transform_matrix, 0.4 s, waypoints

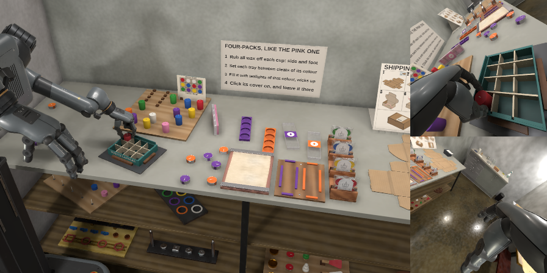R 494 -341 1377, 0 0 -100, 100 0 0, 96, tips 17 -13 122, 29 106 123, 6 107 125, -18 107 121. L 281 460 855, 0 -1 -100, -95 -32 0, 17, tips 17 -24 123, 26 -69 125, 6 -45 63, -14 -43 56. Base. Camera 935 -901 1883, -17 79 -58, 98 19 -3
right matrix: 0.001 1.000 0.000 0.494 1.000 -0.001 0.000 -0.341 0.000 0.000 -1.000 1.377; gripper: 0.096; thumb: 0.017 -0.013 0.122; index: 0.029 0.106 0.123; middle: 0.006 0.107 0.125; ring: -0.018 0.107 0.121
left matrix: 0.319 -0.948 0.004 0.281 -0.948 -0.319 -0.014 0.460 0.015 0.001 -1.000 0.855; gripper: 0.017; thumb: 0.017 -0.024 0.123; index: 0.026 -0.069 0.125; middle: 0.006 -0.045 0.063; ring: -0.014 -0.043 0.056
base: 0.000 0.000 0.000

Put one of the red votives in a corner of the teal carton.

left matrix: 0.319 -0.948 0.003 0.281 -0.948 -0.319 -0.015 0.460 0.015 0.001 -1.000 0.855; gripper: 0.020; thumb: 0.017 -0.022 0.124; index: 0.026 -0.071 0.125; ring: -0.013 -0.043 0.056
